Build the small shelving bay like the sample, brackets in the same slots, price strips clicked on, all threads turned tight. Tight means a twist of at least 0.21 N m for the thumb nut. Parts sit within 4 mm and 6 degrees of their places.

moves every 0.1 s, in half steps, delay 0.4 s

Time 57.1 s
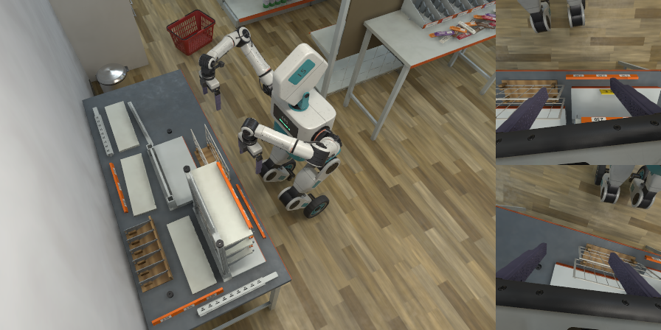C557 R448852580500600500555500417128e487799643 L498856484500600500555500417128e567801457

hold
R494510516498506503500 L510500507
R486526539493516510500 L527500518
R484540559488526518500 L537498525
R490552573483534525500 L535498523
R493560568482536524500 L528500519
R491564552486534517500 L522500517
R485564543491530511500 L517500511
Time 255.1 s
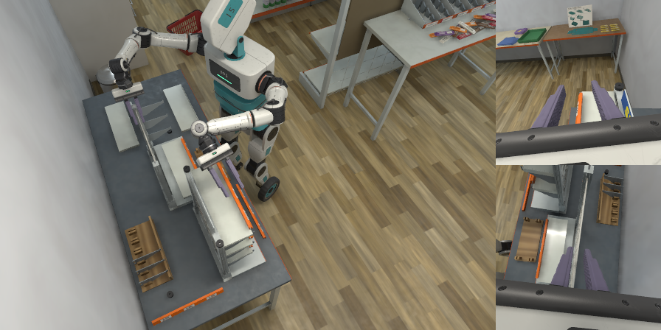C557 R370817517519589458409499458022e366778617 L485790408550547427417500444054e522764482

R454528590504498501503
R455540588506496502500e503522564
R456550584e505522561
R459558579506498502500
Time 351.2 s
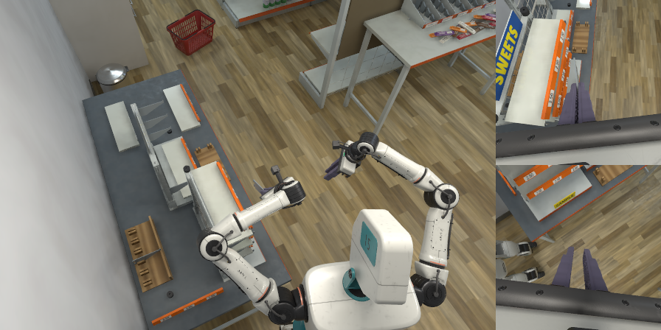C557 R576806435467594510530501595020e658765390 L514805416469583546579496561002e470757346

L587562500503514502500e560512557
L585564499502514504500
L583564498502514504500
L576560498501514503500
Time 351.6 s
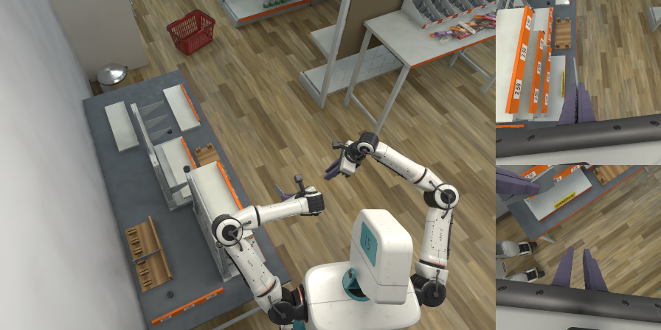C557 R576806435467594510530501595020e658765390 L535818416473581551586497551002e481755356

L566550499502512501500
L552536499502508501500
L537522498502506501500
L519508501
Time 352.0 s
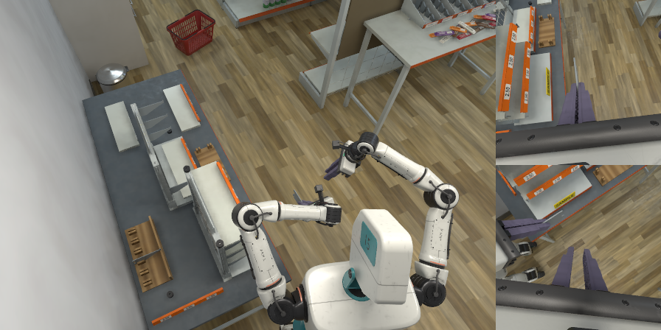C557 R576806435467594510530501595020e658765390 L551830416475580555590499543002e496757369

L504502501500502500500
hold
hold
B499500500
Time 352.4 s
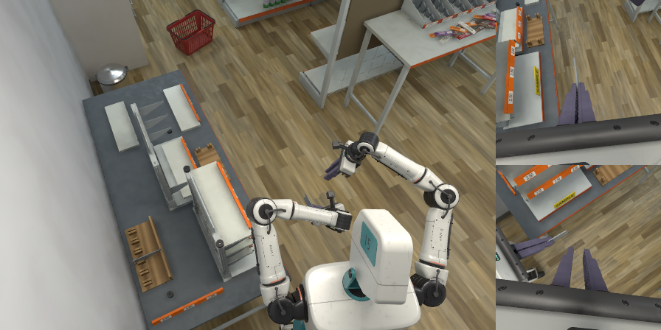C557 R576806435467594510530501595020e658765390 L564839416478579557593500536002e508760375

B490500500
B475500500
B461500500
B454500500
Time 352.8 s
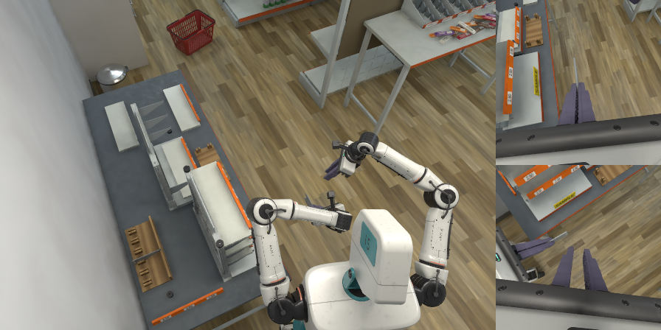C557 R576806435467594510530501595020e658765390 L564839416478579557593500536002e508761375

B455500499
B464500499
B480500500
B495500498
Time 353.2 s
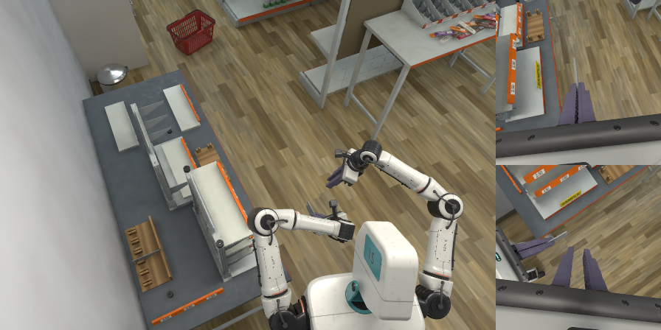C557 R577806426467594509530501595020e659765380 L565840407478579557593500536002e509761365

B504500490
B507500478
R503500499 L503498499 B509500466
B510500456
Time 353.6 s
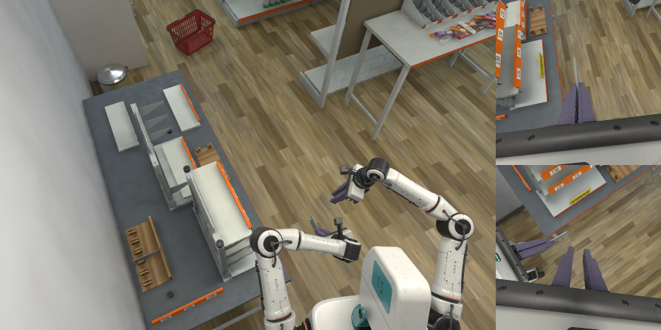C557 R578805409467594510530500595020e661765364 L567839390478579558593500536002e511761350

B511499448
R502500501 B513499440
L503500499 B515499433
R503500499 B516499428
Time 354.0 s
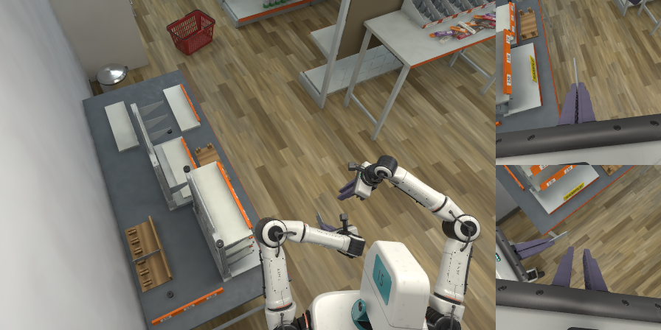C557 R586806413468594512536501593020e666765362 L573839394482579558595500530002e515761357

B517499425
B517499423
B517499423
B517499426
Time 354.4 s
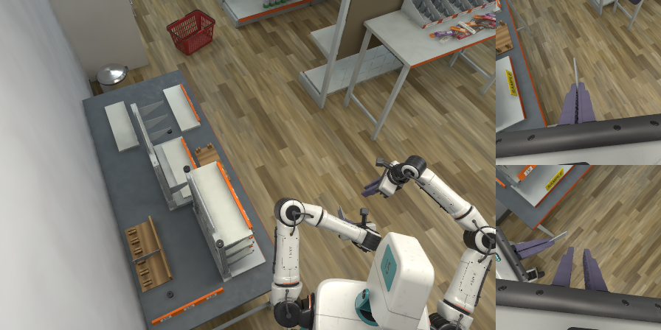C557 R614806416471594518555501584020e680765352 L597839401494579561600500509002e530761374

B516499430
L500500500501502498500 B515499435
B513499442
L498498499500500500500 B511499451
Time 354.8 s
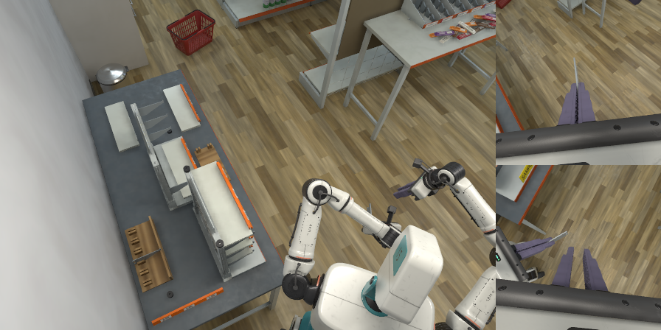C557 R646806414476594525573501569020e694765336 L626839403508579561599500486002e554761392

B509499460
R497500501 B507500471
L499500502 B504500482
hold
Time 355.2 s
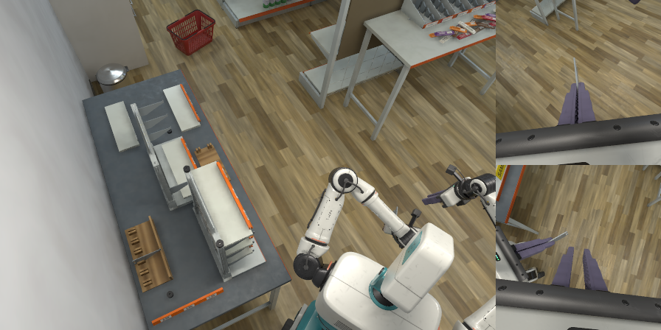C557 R670806406481594529584501554020e704765320 L649839399521579558594500467002e577761403

R497498501 L497500501 B503500501
B507500507
B511500511
B516500516
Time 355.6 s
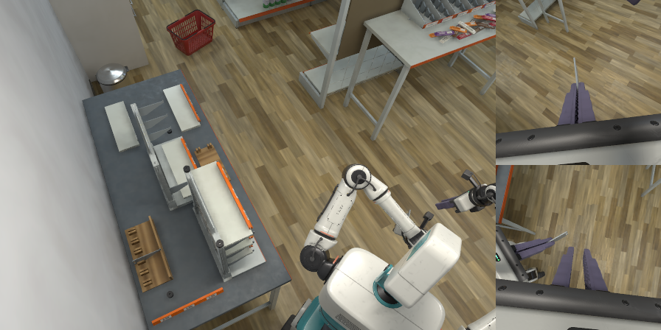C557 R680806402483594530588501547020e707765312 L658839397525579556592500460002e589761407

B521501520
R499502502 L499500502 B525501524
B529501528
B533501533
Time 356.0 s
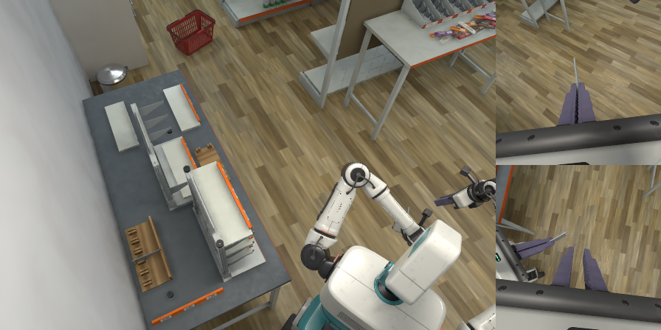C557 R679806407482594530587501549020e708765316 L657839401524579557592500462002e589761409

B538501537
R501500503 L499500502500498500500 B542501541
B545502544
R499500502 B548502548
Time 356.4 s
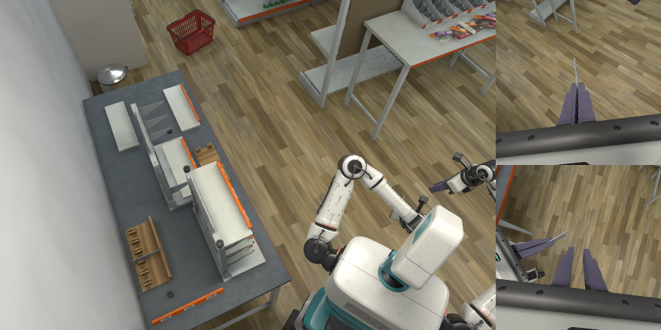C557 R677806423480594528583501556020e713765333 L656839415519579559595500469002e587761417

R497500501 B552503552
B556503555
B558503557
B561503560
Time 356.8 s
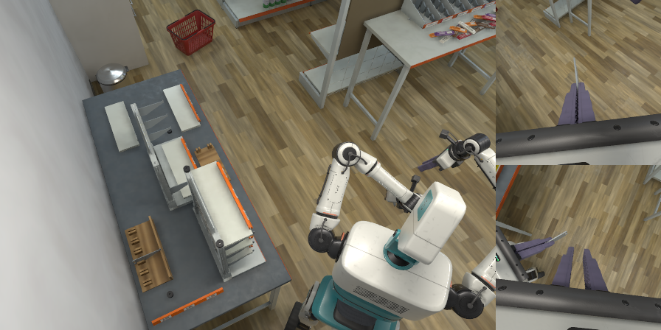C557 R672806448477594525575501566020e719765362 L652839438511579561598500483002e584761430

B563504563
R497500501 B566504565
B568504567
B569504568
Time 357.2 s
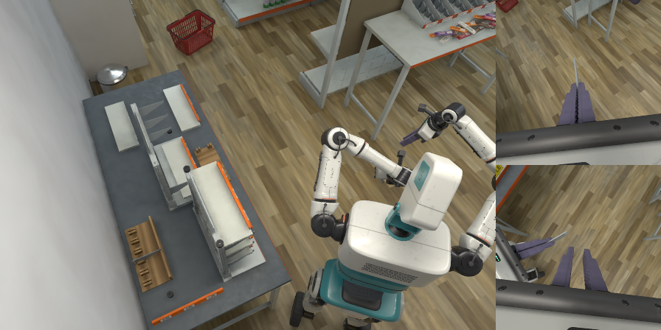C557 R660806480473594521563501578020e721765403 L642839467500579562600500500002e576761447

B571505570
B572505571
L497500501 B573505572
B573505573
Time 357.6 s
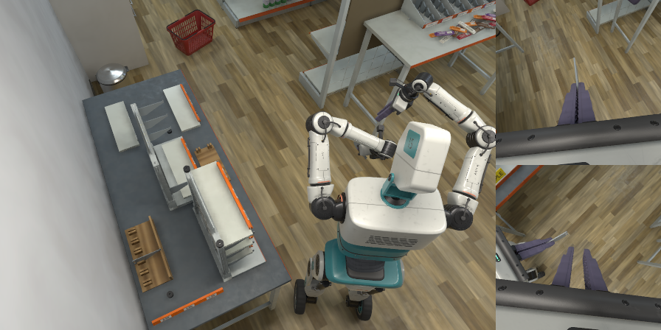C557 R639806515469594515546501589020e714765450 L624839498488579560598500520002e564761465

B574505573
B574505573
B574505573
B573505572
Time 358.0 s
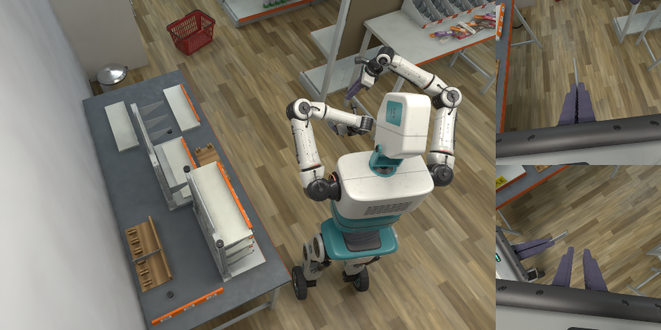C557 R608806547466594508525501597020e696765500 L597839527475579556591500541002e546761481

B572505571
B571505570
B569504569
B568504567
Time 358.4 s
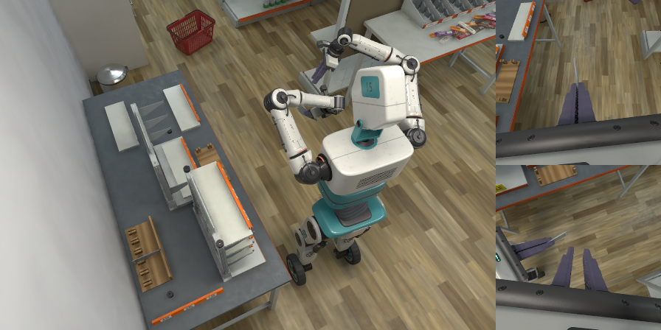C557 R571806572466594500503501600020e667765546 L565839550463579549580500560002e525761494

B566504565
B564504563
B561503561
B558503558
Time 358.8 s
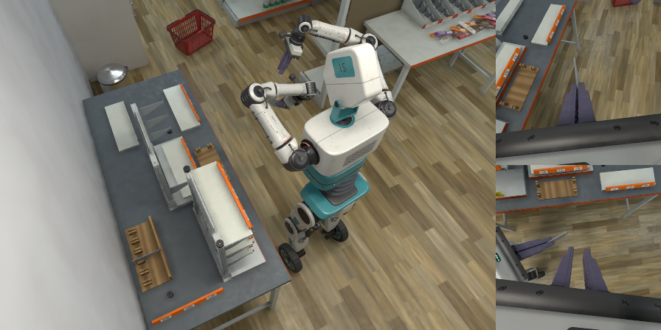C557 R531806587466594493481501598020e630765582 L529839564453579540565500576002e502761501

B555503555
B553503552
B550502549
B546502545
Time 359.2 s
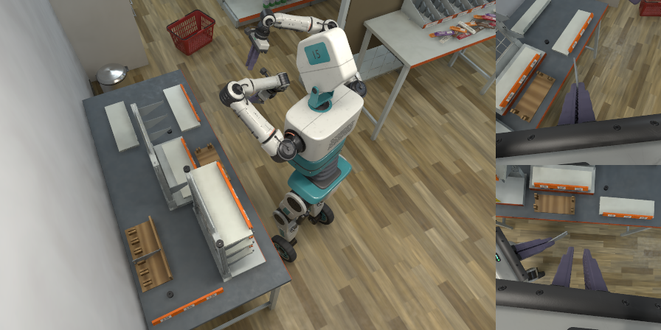C557 R493806593469594486463501593020e590765608 L496839571447579530549500587002e481761503

B541501541
B537501537
B534501534
R502500501 B530501530
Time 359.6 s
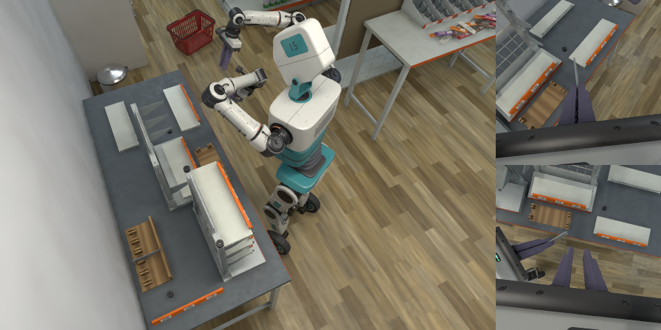C557 R461806592471594482449501586020e554765623 L467839571442579521535500594002e463761502

B526501525
L502498501 B521500520
B516500516
R503498502 B512500512
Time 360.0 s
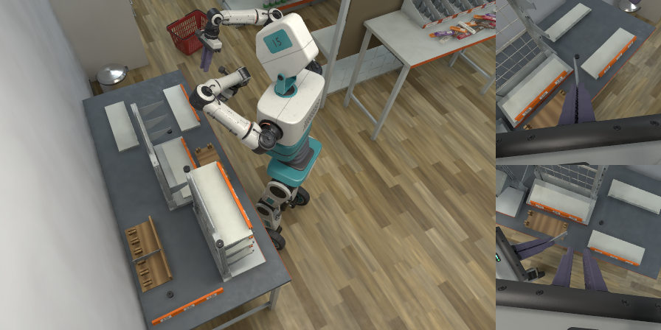C557 R439806589473594478439501579020e527765630 L448839568440579515524500597002e451761499

B507500507
L502500501 B503500504
B500500508
B500500518
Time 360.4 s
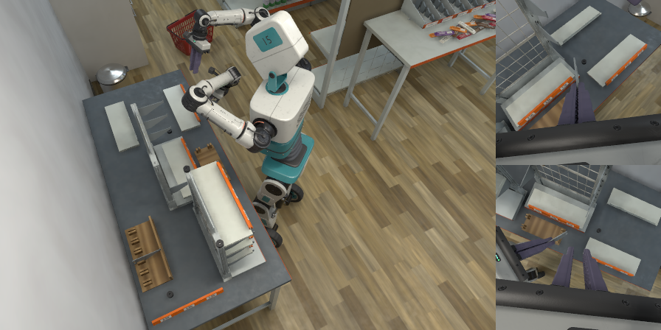C557 R428806586475594477435501576020e511765633 L438839566440579511518500598002e444761497

R498500496 L499500497 B500500532
L498500496 B500500545
B500500555
B500500563
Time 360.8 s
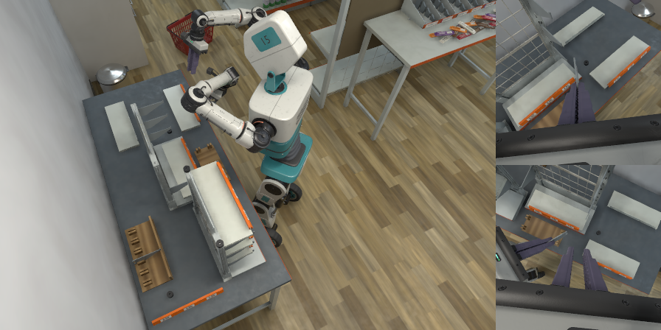C557 R426806584475594476433501574020e507765633 L436839564439579510516500599002e443761496

B500500569
B500500573
R499500497 B500500574
B500500572
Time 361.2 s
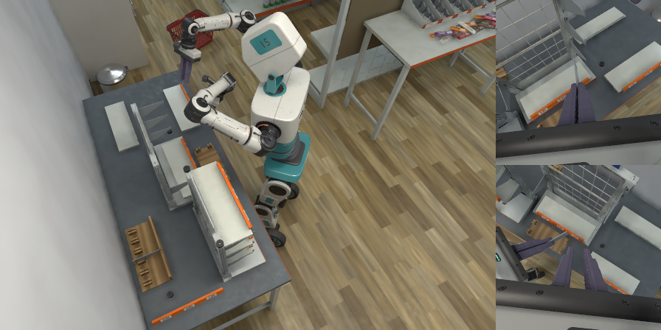C557 R419806569478594473424501565020e493765627 L432839551438579502504500600002e447761483

B500500568
B500500561
B500500552
R501500503 B500500541
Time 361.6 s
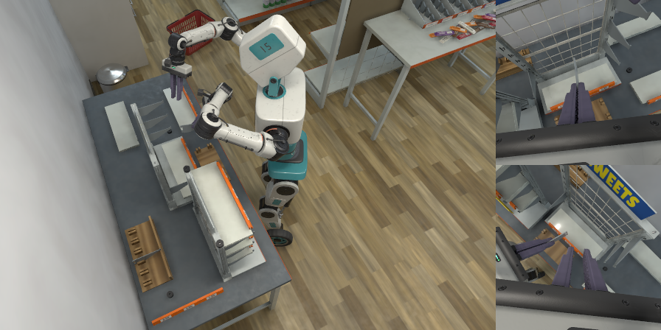C557 R412806537485594469411501545020e472765614 L429839523440579487479500598002e459761463

B500500529
B500500516
R499500504 L501500503
hold
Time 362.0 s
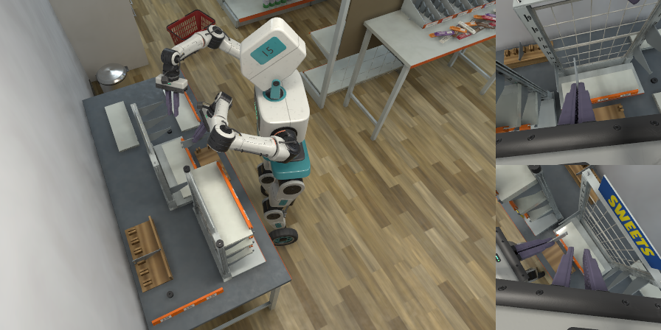C557 R412806514491594467404501528020e457765599 L431839502443579477462500593002e472761449

L499498502
hold
hold
L500500500
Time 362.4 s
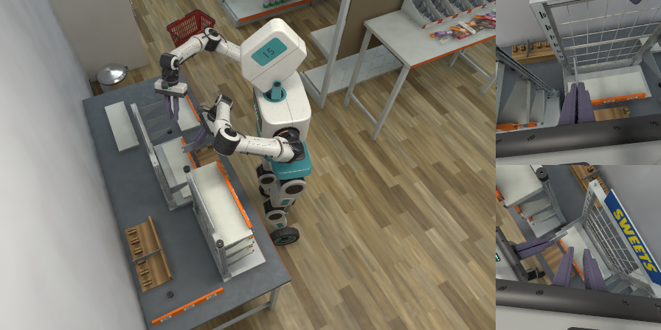C557 R413806509492594466403501524020e453765594 L433839498444579474458500591002e477761445

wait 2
L484522477501500498500
L469544453502502497500
L458558438503504495500
L456564432503504495500
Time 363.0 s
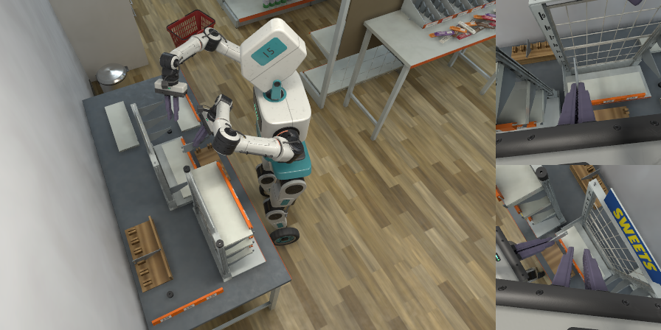C557 R412806509492594466403501524020e453765594 L432839498444579474458500591002e477761445

L461562433
L467556434498498503500
L472544445496494507500e501522481
L475530459496494507500
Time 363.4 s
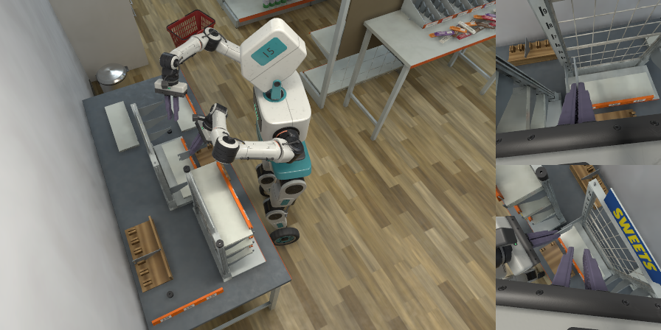C557 R412806509492594466403501524020e453765594 L426847490446581476460500591002e476766437

L475514473
L477502484
L486498493
L497500498501500503500
